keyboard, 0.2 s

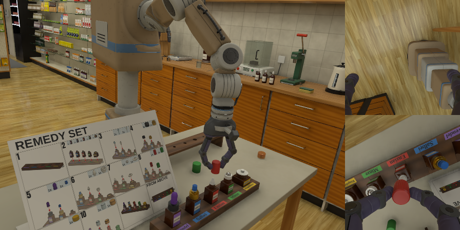R 151 397 727, 0 100 0, -96 0 -27, 19, tips 0 -20 145, 0 16 146. L -46 129 1778, 0 100 0, 47 0 -88, 126, tips 0 75 146, 0 -74 147. Base. Camera 547, 2 33 94, 100 -6 0

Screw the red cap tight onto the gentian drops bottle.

R> a1 f6 w1 q15 x15 L> a1
